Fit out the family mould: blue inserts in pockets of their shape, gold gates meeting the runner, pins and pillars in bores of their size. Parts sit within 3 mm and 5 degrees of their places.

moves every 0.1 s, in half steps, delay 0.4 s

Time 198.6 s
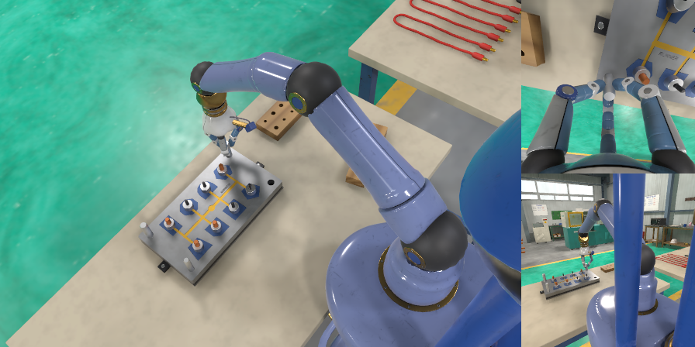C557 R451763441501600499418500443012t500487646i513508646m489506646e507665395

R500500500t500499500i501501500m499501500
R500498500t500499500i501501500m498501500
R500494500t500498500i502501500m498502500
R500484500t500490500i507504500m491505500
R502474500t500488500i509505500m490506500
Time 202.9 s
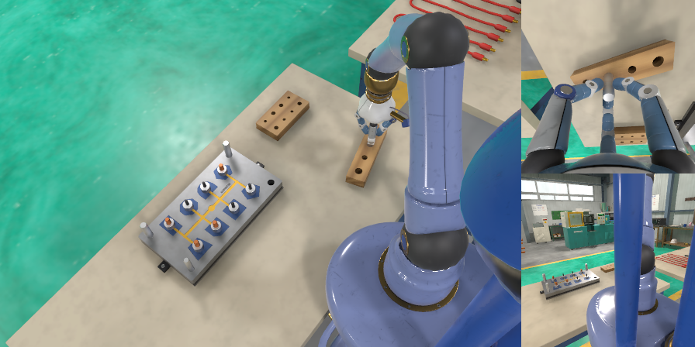C557 R548763443500600500403500474016t500485647i514508647m485508647e552639389

R500476500i478487485m521487486
R498452500i479488486m521488487
R492436497
R472446487500508500500
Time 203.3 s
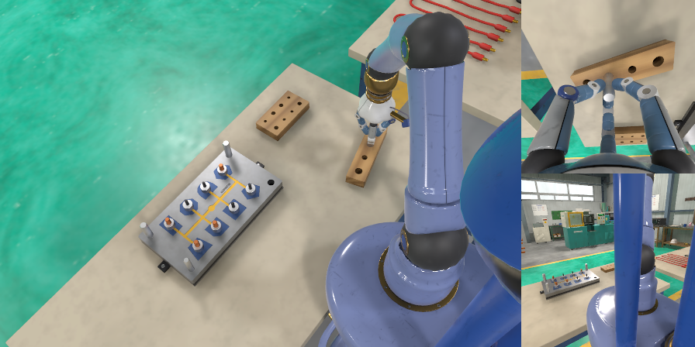C557 R548763443500600500403500474013t500487647i513507647m486508647e552639389

R443468479500516500500
R408488465498524500500
R384496455498530500500
R370498449500532500500
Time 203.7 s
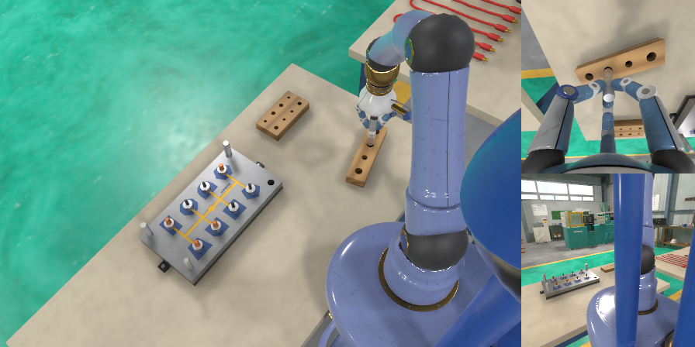C557 R547755443500600500403500474012t500487646i512507647m487507646e552636384

R367498446500534500500
R369500447500536502500
R368502449500534502500
R372504451500534502500
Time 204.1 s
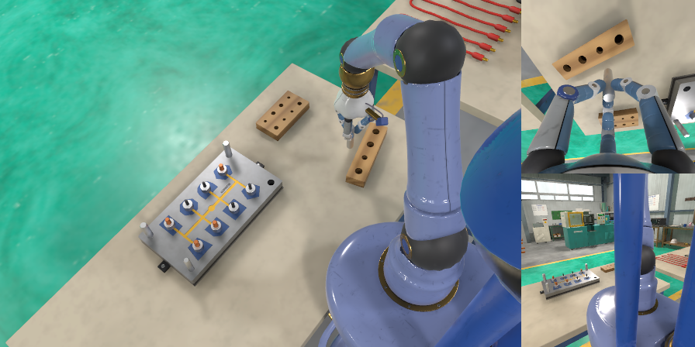C557 R529751436500600500400500491012t500487646i512506647m487507646e546633378

R380506452500532502500
R411506463500524502500
R443504477500516502500
R473502490i478490486m521489487
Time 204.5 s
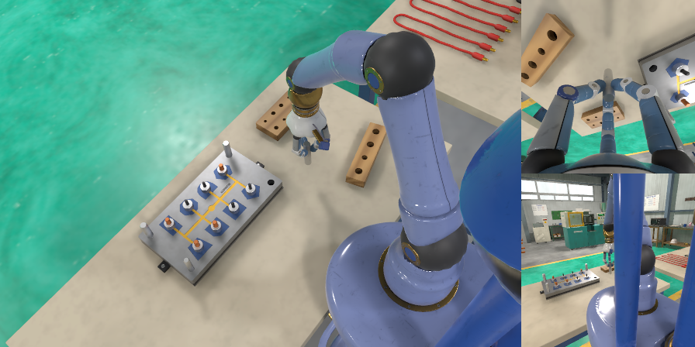C557 R501751425500600501401500516012t500487646i512506647m487507646e534634374

R492502499
R500500502
hold
hold
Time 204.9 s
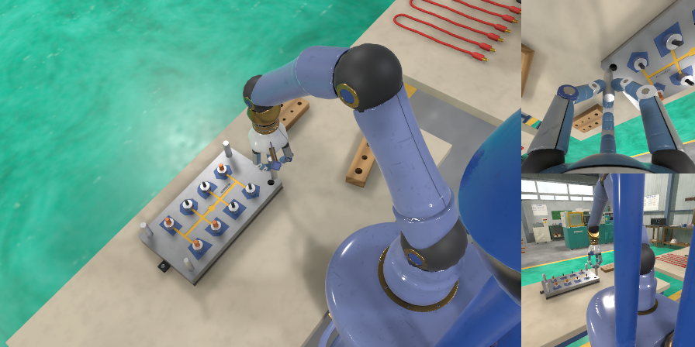C557 R481752418500600500406500533012t500487646i512506647m487507646e525637373

hold
hold
R500504498
R501508496500500502500
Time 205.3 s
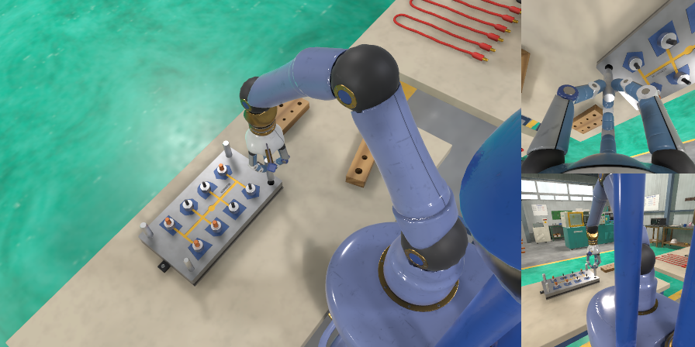C557 R480753417500600500406500534012t500488646i512507647m487508646e524637373

R501512496
R500510498
R500510498
R500508498
R500506500
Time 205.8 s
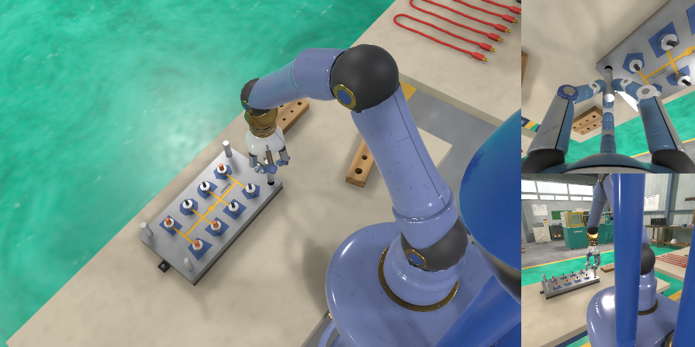C557 R480754417499600500406499534012t500488646i512507647m487508646e524637373

R500508500
R500516500
R500522500
R500526500
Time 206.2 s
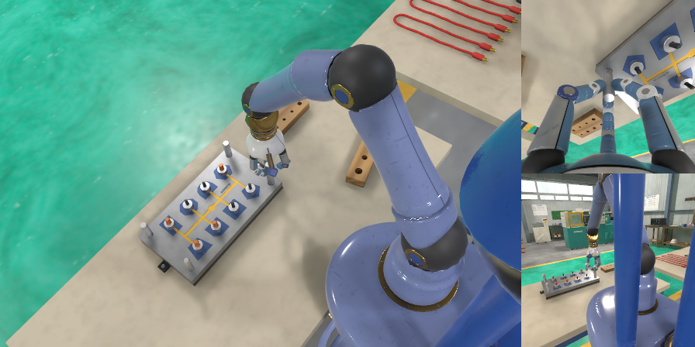C557 R480756417499600500406499534012t500488646i512507647m487508646e523638374

R500526500
R500518500
R500510500
hold
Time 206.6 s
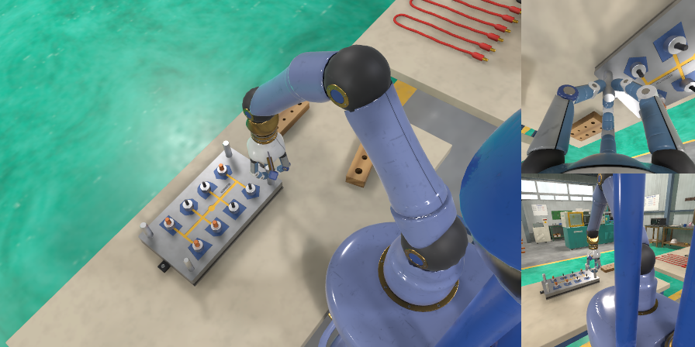C557 R480760417499600500406499534012t500488646i512507647m487508646e522639376

hold
R500504500t500507496i488495494m511494494
Rt500499500i499500500m501500500
Ri501500500m499500500
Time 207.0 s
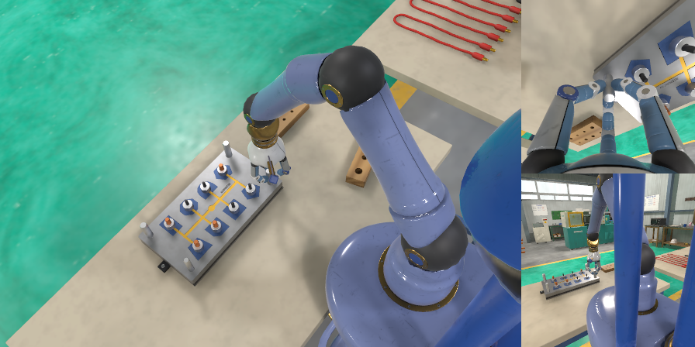C557 R480764417499600500406499534012t500488646i512507647m487508646e520641377

R500502500t500499500i501501500m499501500
R500498500t500498500i501501500m498501500
R500494500t500498500i502501500m498501500
R500488500t500491500i508505499m493504500
R502476500500496500500t500486500i512507499m489507500
R507450495500478500500t500482500i515509500m485509500
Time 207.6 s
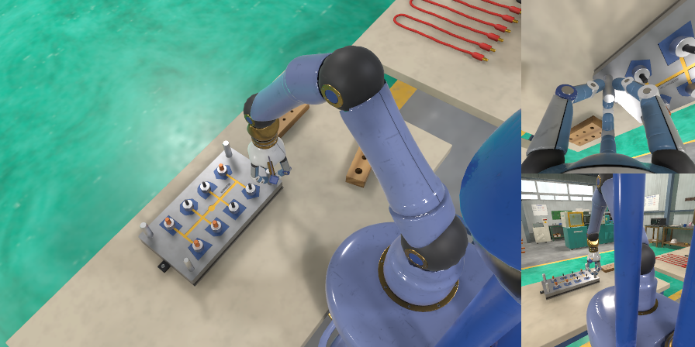C557 R480764417499600500406499534016t500485646i514508647m485509647e520641377

R514422488500458500500t500482500i516509500m484509500
R522402479500436500500t500482500i516509500m483509500
R529400472500418498500t500482500i516509500m483510500
R531420471500408498500t500486500i513507500m488507500
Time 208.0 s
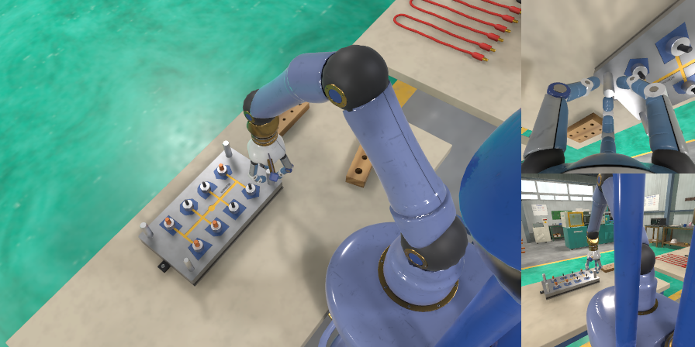C557 R480760417499600500405499531035t500475647i522513646m477513647e521640376

R531446471500406498500i508505500
R529474472498408498500
R526494474498414498500
R521506481498434498500
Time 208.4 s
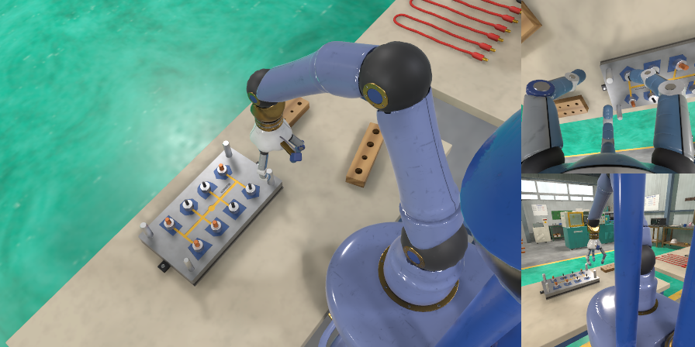C557 R485740412498600501402499482079t500452647i540523647m458524647e533632368

R514508488500458498500
R507506495500480498500
hold
hold
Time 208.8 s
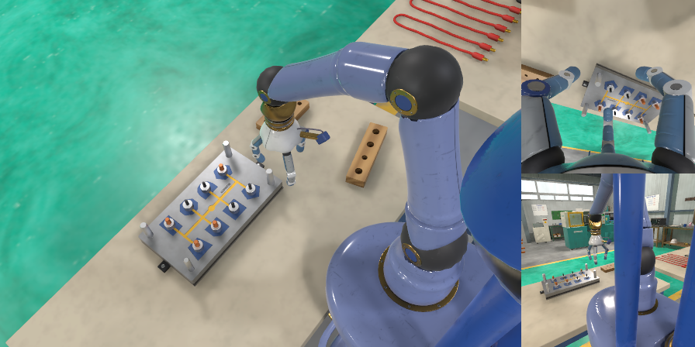C557 R491736406499600500433499426090t500447647i546526647m454526647e541628361

hold
hold
hold
hold
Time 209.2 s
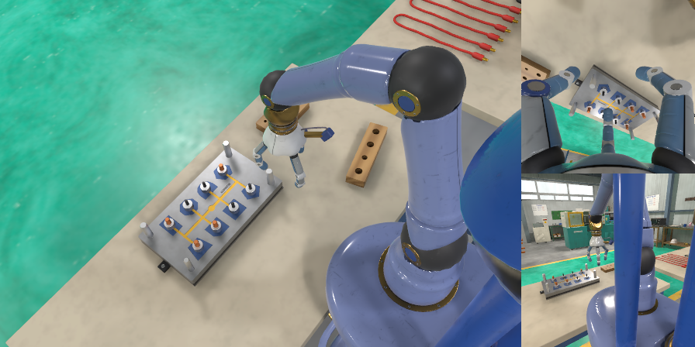C557 R492737405500600500443500418090t500447647i546526647m454527647e542628360

hold
hold
hold
hold
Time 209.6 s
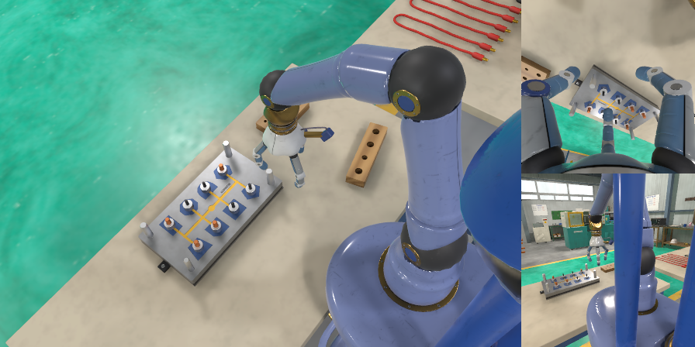C557 R492737405500600500443500418090t500447647i546526647m454527647e542628360

hold
hold
hold
hold
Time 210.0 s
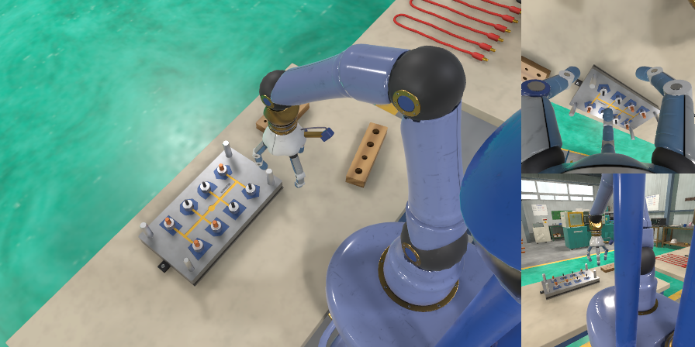C557 R492737405500600500443500418090t500447647i546526647m454527647e542628360

done
